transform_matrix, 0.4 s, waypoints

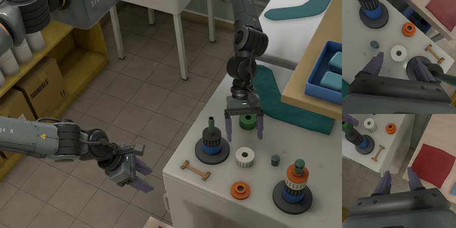R 341 -310 1005, 44 30 -85, 57 -82 0, 46. L 497 -12 939, 27 -46 -85, -86 -52 0, 81. Base. Camera 790 -787 1991, -38 54 -75, 87 49 -9
right matrix: 0.695 0.571 0.437 0.341 0.484 -0.821 0.302 -0.310 0.531 0.002 -0.847 1.005; gripper: 0.046
left matrix: 0.438 -0.857 0.272 0.497 -0.725 -0.516 -0.456 -0.012 0.531 0.002 -0.847 0.939; gripper: 0.081
base: 0.000 0.000 0.000

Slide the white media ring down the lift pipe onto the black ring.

right matrix: 0.695 0.571 0.437 0.341 0.484 -0.821 0.303 -0.309 0.532 0.001 -0.847 1.005
left matrix: 0.407 -0.876 0.260 0.510 -0.743 -0.482 -0.464 -0.035 0.531 -0.004 -0.847 0.920
